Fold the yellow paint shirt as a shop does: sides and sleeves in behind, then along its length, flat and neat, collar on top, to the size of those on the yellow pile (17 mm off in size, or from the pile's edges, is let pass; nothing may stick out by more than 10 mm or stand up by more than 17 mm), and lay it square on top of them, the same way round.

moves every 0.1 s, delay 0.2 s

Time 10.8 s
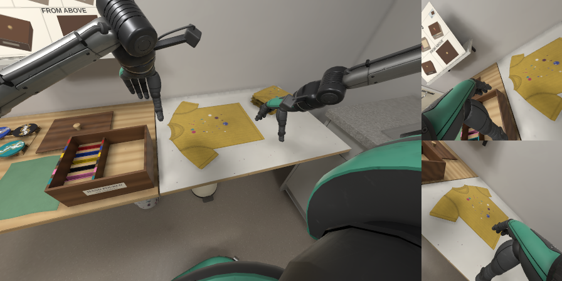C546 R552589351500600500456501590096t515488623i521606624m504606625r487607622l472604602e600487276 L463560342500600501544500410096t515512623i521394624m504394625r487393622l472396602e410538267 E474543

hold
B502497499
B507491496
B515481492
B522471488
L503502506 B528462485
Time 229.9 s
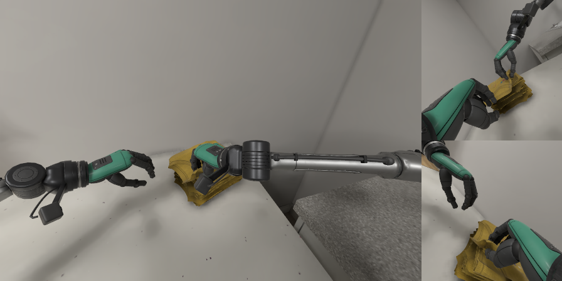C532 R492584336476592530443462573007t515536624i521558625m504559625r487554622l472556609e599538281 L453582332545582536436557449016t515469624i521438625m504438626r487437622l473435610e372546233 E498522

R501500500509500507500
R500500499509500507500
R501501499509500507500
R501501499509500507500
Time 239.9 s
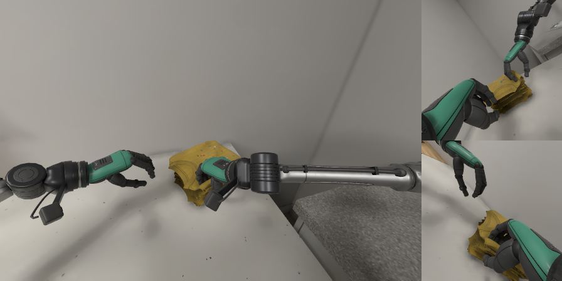C532 R497592330484597520440474576032t514523624i521571625m504571626r487571621l472573609e601538279 L453583332545582536436557449016t515469624i521438625m504438626r487437622l473435610e372547234 E498522

R500489501
R500486500m500499500
R500484500i500499500
R500486500499498499500m500500499r500500501
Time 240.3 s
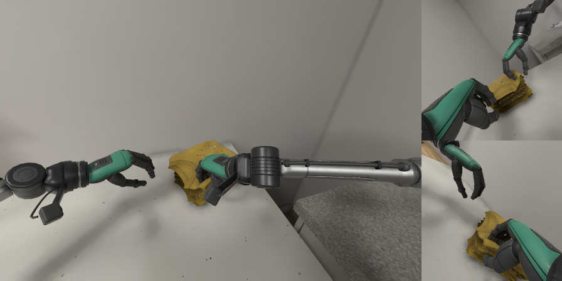C532 R497587329485597519440476576032t514523624i521571626m504570627r487571621l472573609e602536279 L453583332545582536436557449016t515469624i521438625m504438625r487437622l473435610e372547233 E498522

R500488501498496498500
R501488503498495498500
R501488504498494498500
R502488505498494498500
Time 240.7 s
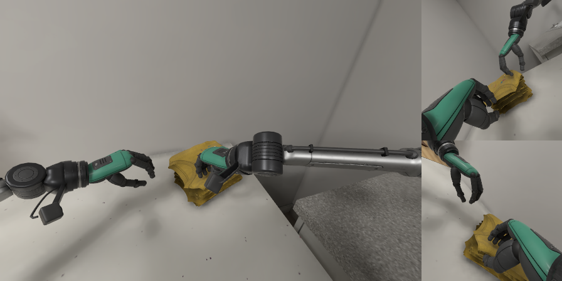C532 R498583330486598516436479574032t514523624i521570626m504570626r487571622l472573609e601533278 L453583332545582536436557449016t515469624i521438625m504438626r487437622l473435610e372547233 E498522

R503489506498494498500e499488499
R504489507498494498500
R504490509498494497500
R504491510498494497500
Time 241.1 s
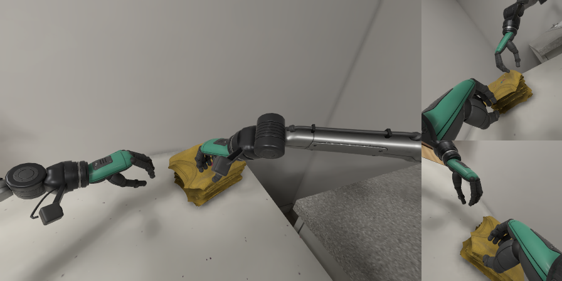C532 R499578332487598512429482568032t514523624i521570626m504571626r487571622l472573609e601529278 L453583332545582536436557449016t515469624i521438625m504438626r487437622l473435610e372547233 E498522

R505492511498494498500
R505493511498494498500
R506494511498494498500
R505495511498495498500
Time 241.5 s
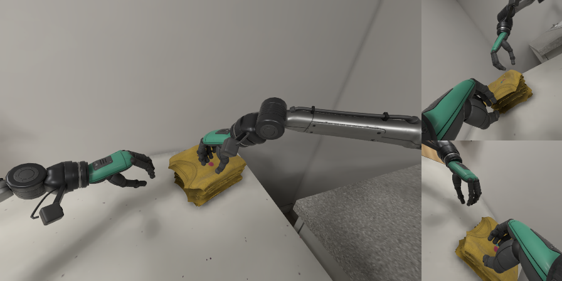C532 R501575337490599508423487562032t514523624i521570626m504571626r487571622l472573609e600528279 L453583332545582536436557449016t515469624i521438625m504438625r487437622l473435610e372547233 E498522

R506496511498495498500
R505497511499495499500
R505498510499496499500
R505499509499496499500
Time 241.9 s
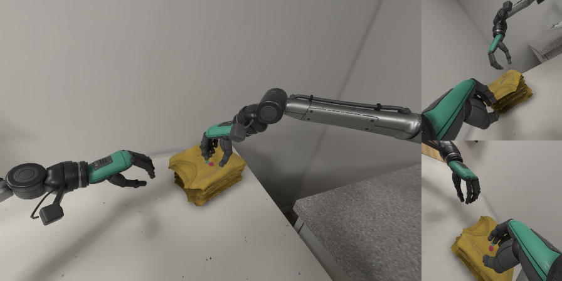C532 R503573341492600505418490557032t514523624i521570626m504571626r487571622l472573609e598528280 L453583332545582536436557449016t515469624i521438625m504438625r487437622l473435610e372547233 E498522

R504499509499497499500
R503499507499498499500
hold
hold
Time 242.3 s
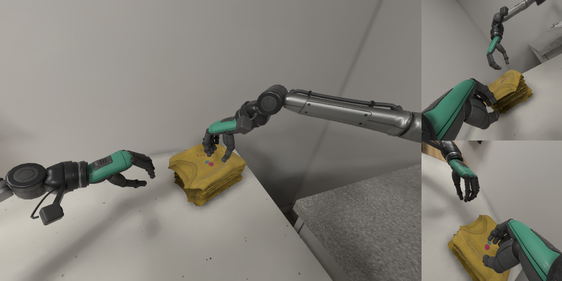C532 R505573345493600503416493553032t514523624i521570626m504571626r487571622l472573609e597529282 L453583332545582536436557449016t515469624i521438625m504438625r487437622l473435610e372547233 E498522

hold
R502500500500499500500 L498498503
R503499500 L496497506
R504499500500498500500 L494496509499500501500
R505499499501497500500 L493496510
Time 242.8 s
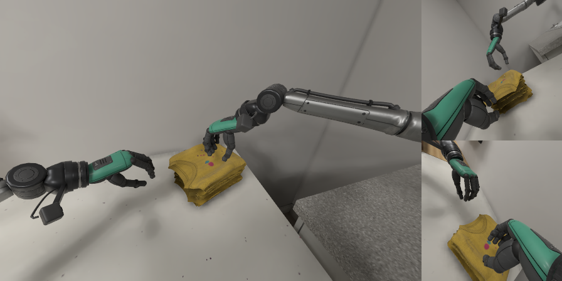C532 R505573345494600503415493552032t514523624i521570626m504571626r487571622l472573609e597530282 L453582333545582536436557449016t515469624i521438625m504438625r487437622l473435610e372547234 E498522

R506499499501497500500 L492496511
R506498499500497500500 L491495512
R506498499500497500500e504499497 L491495513499500501500
R506498499500497500500e504499497 L490495514
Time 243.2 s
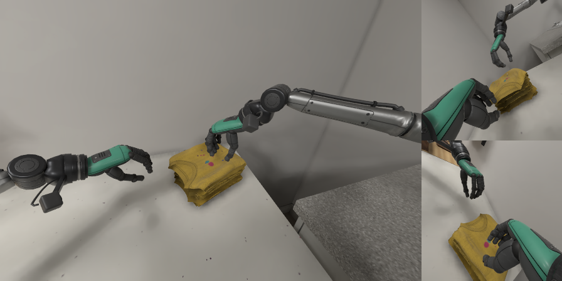C532 R507573344493600503413493549032t515523624i521570626m504571626r487571622l472573609e598530281 L450581337544583535435556449016t515469624i521438625m504438625r487437622l473435610e373548236 E498522

R506498499500497500500e504500497 L490496515499500501500
R507498499500496500500e504502497 L489495516500500501500
R508498498500496500500e504502497 L489495516499500502500
R508498498500496501500e504502497 L489496517
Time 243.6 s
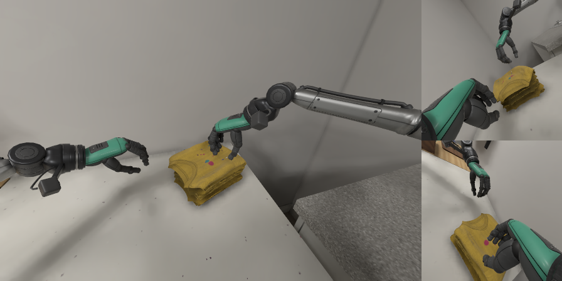C532 R510572344493600503411492545032t515523624i521570626m504571626r487571622l472573609e600530279 L446578343543584533434555448016t515469624i521438625m504438625r487437622l473435610e374549240 E498522

R507498499500496501500 L490497517499500502500
R507499499500496500500 L490498517
R507499499500496500500 L490498517499500502500e505499513
R507498499500496500500 L490498516
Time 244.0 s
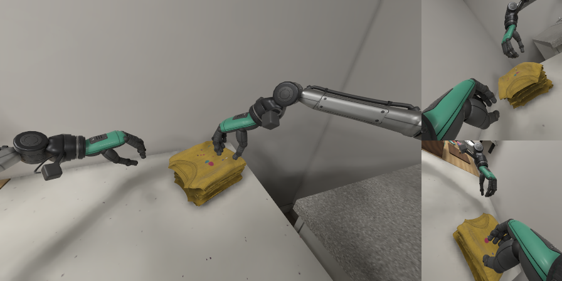C532 R513571343492600503409492540032t515523624i521570626m504571626r487571622l472573609e601531278 L441577350541585532433552447016t515469624i521438625m504438625r487437622l473435610e376550245 E498522

R507498499500496500500 L491497516499500502500
R507498499500497500500 L491498515
R506499499500497500500 L492498514499500502500
R506499499501497500500 L493499513
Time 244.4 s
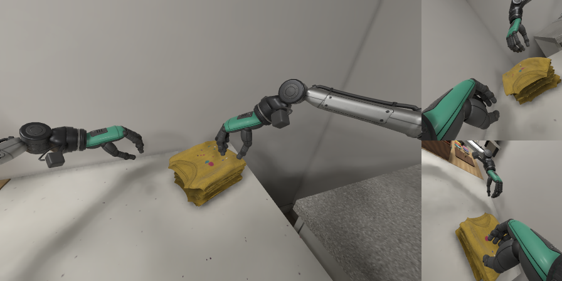C532 R516571343492600502407492535032t515523624i521570626m504571626r487571622l472573609e603532277 L438577357540587531432550447016t515469624i521438625m504438625r487437622l473435610e378550251 E498522

R505498499501497500500 L493499512499499501500
R505498499500497500500 L494499511499499501500
R504498499 L494499509
R504499499500498500500 L496500508500500501500
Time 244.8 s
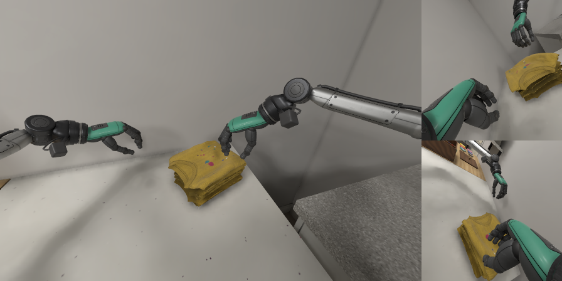C532 R518570343492600503405491531032t515523624i521570626m504571626r487571622l472573609e603533277 L434576362538588530431548446016t515469624i521438625m504438625r487437622l473435610e380551255 E498522

L497499505500500501500
hold
hold
hold
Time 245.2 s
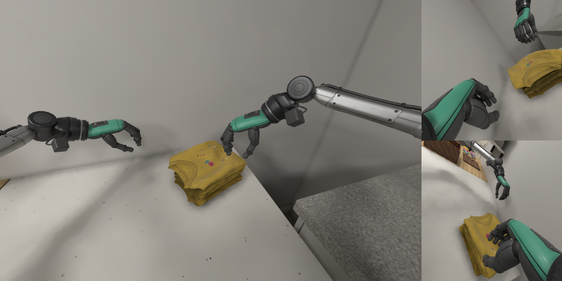C532 R519570343492600503405491528032t515523624i521570626m504571626r487571622l472573609e604533276 L433576365537588529431547445016t515469624i521438625m504438625r487437622l473435610e382551257 E498522

L503499500499498500500t500502500i500498500m500499500r500499500l500499500
L505498500497496500500t500503500i500496500m500497500r500497500l500497500
R501500499 L507497500497495500500
R501500499500500501500 L507496500497495500500t500503500m500497500r500497500l500498500
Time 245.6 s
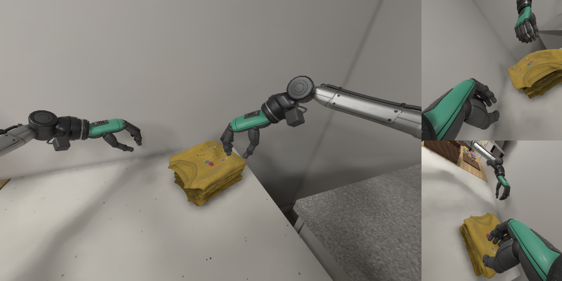C532 R519570342492600503405491528032t515523624i521570626m504571626r487571622l472573609e604533276 L434576365536589528433546442020t515471624i521436625m504436625r487435622l473433610e382550257 E498522

R501500498 L507497500496494500500i500498500m500498500l500498500
L507497500496493501500t500503500i500498500m500497500r500498500l500497500
R501500499500499500500 L508497500495493501500i500497500r500498500
R501500499500499501500 L509496500495493500500t500503500m500497500r500497500l500498500
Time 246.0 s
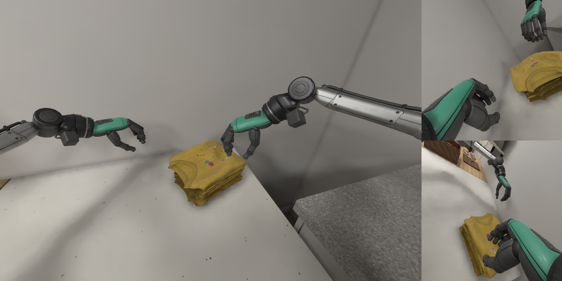C532 R519570342491600503405490528032t514523624i521570626m504571626r487571622l472573609e604533276 L437575365534590527437542435025t515473624i521433625m504433625r487433622l472430610e381549257 E498522

R501500499 L510497500495493500500t500503500i500497500r500497500l500498500
R501500499 L510497500495492500500t500503500m500497500l500497500e500489502
R501500498 L510496500495491501500t500503500i500497500r500498500l500497500
R501500498501499501500 L509496500495491500500t500503500m500497499r500497500l500497500
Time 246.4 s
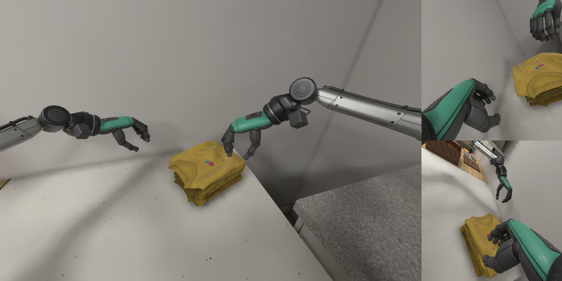C532 R520570342490599502404490528032t515523624i521570626m504571626r487571622l472573609e605534275 L440574365531592523444537426032t515477624i521430625m504430626r487429622l472427610e381545258 E498522

R501500498 L510497501495491500500i500497500m500497499r500497500l500497500
R501500499 L511497501494491500500t500503500m500497500r500497500
R501500499500500501500 L512497501494490501500i500497500r500497500l500497500
R502500499 L511498501493490501500t501503500i500497500m500498500
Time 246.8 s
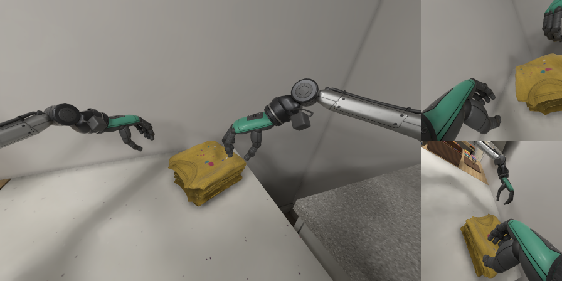C532 R520571341489599503404489527032t514523624i521570626m504571626r487571622l472573609e606534275 L444573365528594520454531417038t514480624i521427625m504426625r487426622l472424610e382542260 E498522

R502500498500499501500 L512497501493490501500t501503500i500497500m500497500r500498500l500497500
L512497501493490500500t500503500r500498500
R501501498500499501500 L512498501494489500500t500503500i500498500m500497500r500497500l500497500
R501501498 L511499501494489501500t500503500i500497500r500497500
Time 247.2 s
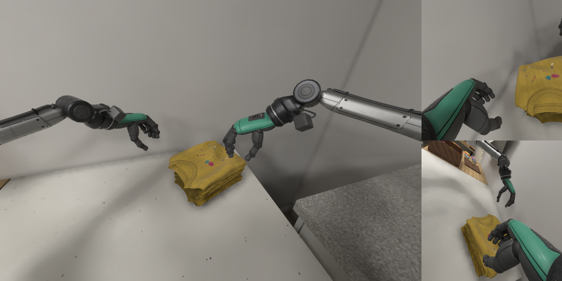C532 R521571341488599503404487526032t515523624i521570626m504571626r487571622l472573609e606535274 L449572365525596514467522408045t515483624i521423625m504423625r487423622l472421610e385539264 E498522

R502501498 L511499501493489501500t500503500i500497500m500497500r500497500l500497500
R502500498500500501500 L512498502493489500500
R501500498500499501500 L512499502493489500500t500503500i500497500m500497500r500497500l500497500
R501500498 L512500502494488500500
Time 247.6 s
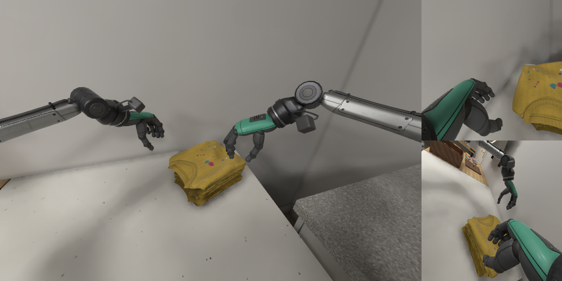C532 R521571340487599503404486525032t515523624i521570626m504571626r487571622l472573609e607535273 L454571366523597509482513403051t515486624i521420625m504420625r487419622l472417610e389537268 E498522

R501500499501499501500 L512500502494488500500t500503500i500497500m500497500r500497500l500497500
R501500498 L513500502494487500500e513491512
R502500498 L514500502495487500500t500503500i500497500m500497500r500497500l501498500
R502500498500499501500 L514500502495487500500
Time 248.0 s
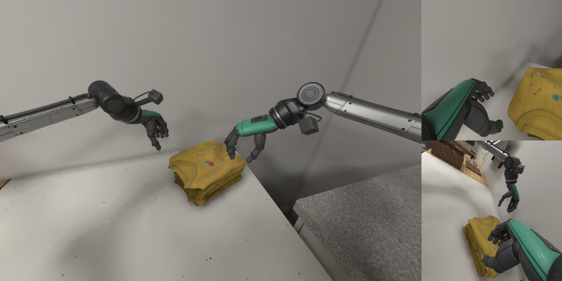C532 R521571339485599504404485524032t514523624i521570626m504571626r487571622l472573609e608536272 L459572366522597504499504400058t515489624i521417625m504417625r487416622l472413610e394535273 E498522

R502500499 L514501502495487499500
R501501499 L514502503495488499500
R501501498500500501500 L513502503496488500500
L513502502495488500500
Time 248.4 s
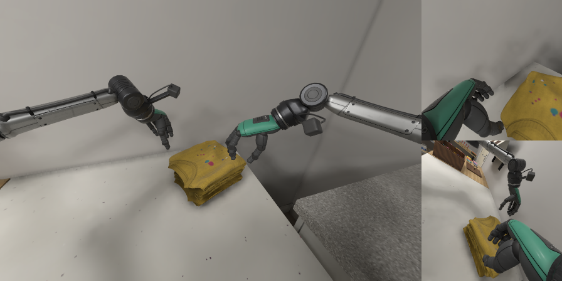C532 R522571339484599504404484523032t514523624i521570626m504571626r487571622l472573609e608536272 L465572367523597501517497402061t515491624i521415625m504415625r487414622l473412610e400532278 E498522

R501500498500499501500 L512503502495488500500
R501500498500499501500 L511503502496488500500
R502500498 L510503502496489500500
R501500498500499501500 L509503502496489499500
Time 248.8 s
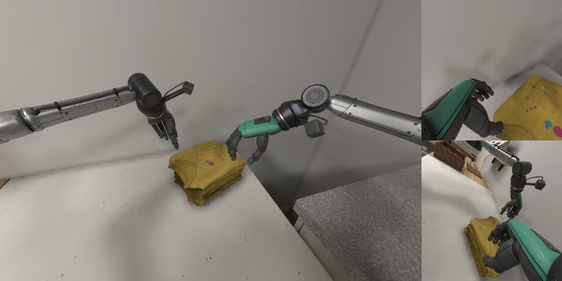C532 R522572338483598504404482522032t514523624i521570626m504571626r487571622l472573609e609537271 L470573368523597499534491406062t515491624i521415625m504415625r487414622l473412610e407531283 E498522

R501500499 L508504501496489499500
R501501499 L506505501496489500500
R501500499501500501500 L505505501496490500500
R501500498 L504504501496491500500e513497505
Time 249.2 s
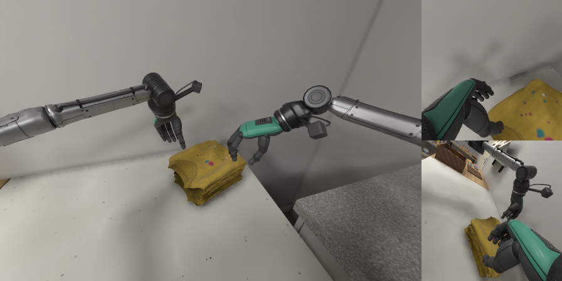C532 R523572337482598504404481521032t514523624i521570626m504571626r487571622l472573609e610537271 L473575369525597496549484415062t515491624i521415625m504415625r487414622l473412610e413531286 E498522

R501500498 L503504501497491499500e511496504
L502504500497492499500e508500503
R501500499500499501500 L501507500498494500500e507502503
R501500499 L500510500
